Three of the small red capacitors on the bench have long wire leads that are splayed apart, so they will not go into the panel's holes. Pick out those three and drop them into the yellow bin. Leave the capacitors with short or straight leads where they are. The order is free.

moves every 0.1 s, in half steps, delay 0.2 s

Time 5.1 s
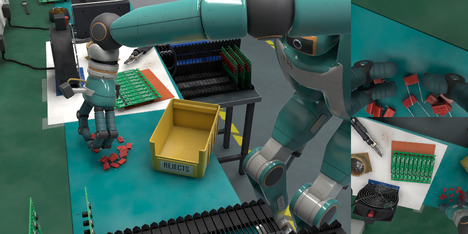C535 R484550487499600499556500417126t500425646i512574647m488574647e509508556 L456631414479593468442514580022t500520629i512481630m488481630e539560414

L500516500t500501502
L500510500
hold
hold
Lt500496501i500504500m500504500
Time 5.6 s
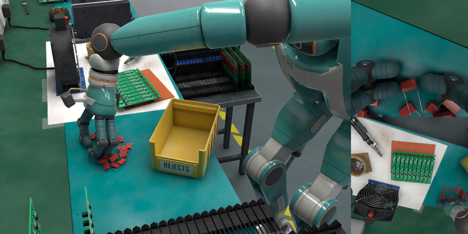C535 R484550487499600499556500417126t500425646i512574647m488574647e509507556 L456636414479592468442514580021t500519629i512481631m488482630e539563416

L500502500t500495501i500505500
Li500505500m500505500
Lt500496500i500505500m500505500
Li500505500m500505500
L500502500t500502500i500505500m500500501
Li500505500
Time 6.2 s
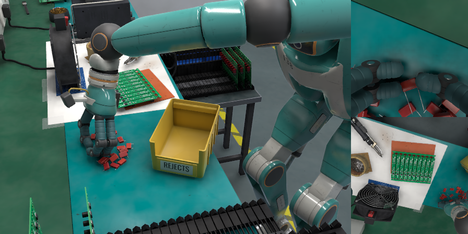C535 R484550487499600499556500417126t500425646i512574647m488574647e509507556 L456635414479592468442514580012t500515630i512487631m488485630e539563416

Li500505500
Li500505500
Lt500498499i500501499m500502499
L500496500t500495498i500501498m500504499
L500490500t500493497i500502497m500505498
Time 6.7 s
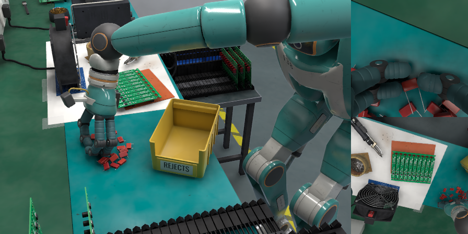C535 R484550487499600499556500417126t500425646i512574647m488574647e509508556 L456635414479592468442515580010t500516629i512494631m488485631e539563416

L500482500i500502498
L500478500t500497499i500501500
L500472500t500498499i500499501m500504498
L500466502
L500460500
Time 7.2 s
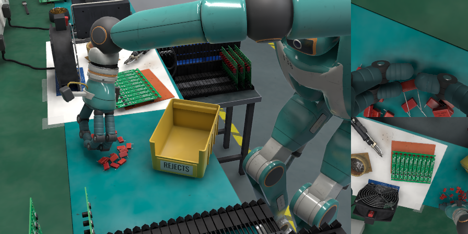C535 R484550487499600499556500417126t500425646i512574647m488574647e509507556 L456632414479592468442514580007t500514629i512495629m488485631e539560414

L500462500
L500476500
hold
hold
hold
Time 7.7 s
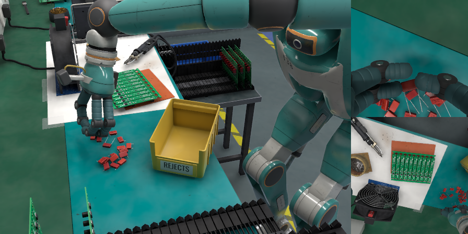C535 R484550487499600499556500417126t500425646i512574647m488574647e509507556 L456623414479592468442514580007t500514629i512494629m488485631e539555413

L510478499502506496500
L526456499505514491500
L551442498506522487500e518426434
Re500500500 L575442499508528483500e530418419
L591448499510528481500
L597458498510530481500
